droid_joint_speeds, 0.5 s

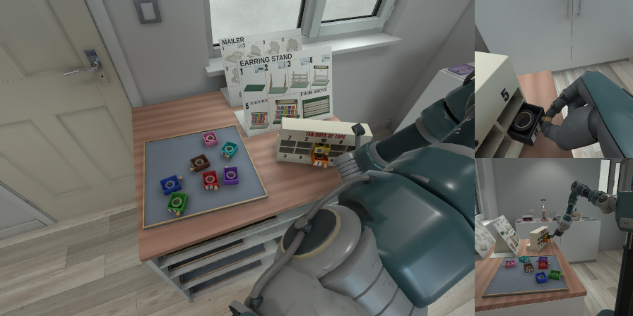R joints 35 120 -103 120 -156 63 29, 81 -663 888, 34 -54 -77, -84 -54 0, 0, tips 16 35 124, 18 55 125, 6 45 62, -10 43 56, -22 42 51. Torso joints 701. Base. Head -50 48. Camera 101 -67 1421, 43 -51 -74, -77 -64 0

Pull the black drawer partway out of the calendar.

[0.00, 0.01, -0.03, 0.06, -0.04, 0.03, 0.05, 1.00, 0.002, 0.006, -0.004, 0.002, -0.004, -0.004, 0.000, 0.000, 0.000, 0.000, 0.000, 0.000, 0.000, 0.000, 0.000, 0.000, 0.000, 0.000, 0.000, 0.00, 0.00]
